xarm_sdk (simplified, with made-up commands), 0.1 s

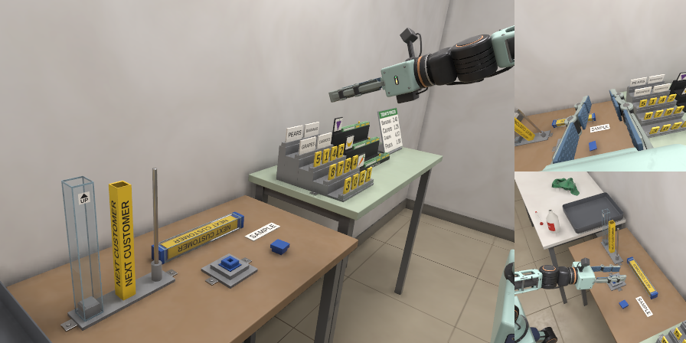R 502 -128 442, 92 -16 -35, -11 -98 14, 45. Base. Camera 153 728 535, 53 -78 -32, -81 -58 7
arm.set_servo_cartesian([502.3, -127.6, 441.6, 158.1, -67.7, 13.8])
arm.set_gripper_position(277)
base.move(0.0, 0.0, 0.0)

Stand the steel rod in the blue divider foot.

arm.set_servo_cartesian([517.8, -80.9, 421.8, 162.7, -66.0, 9.6])
arm.set_gripper_position(271)
base.move(0.1, 0.2, 0.0)
